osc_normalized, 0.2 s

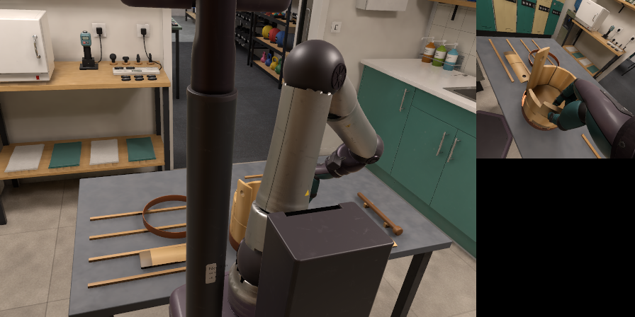R 305 -188 163, -10 23 -97, 84 55 5, 1, tips 15 34 125, 16 58 126, 7 44 65, -10 42 58, -22 41 53. Base. Camera -422 251 729, 83 -30 -47, -31 -95 7

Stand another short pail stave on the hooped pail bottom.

[-0.001, -0.003, -0.032, 0.000, 0.000, 0.000, 1.00, 0.000, 0.000, 0.000, 0.000, 0.000, 0.000, 0.000, 0.000, 0.000, 0.000, 0.000, 0.000, 0.000, 0.000, 0.000, 0.000, 0.000, 0.000]
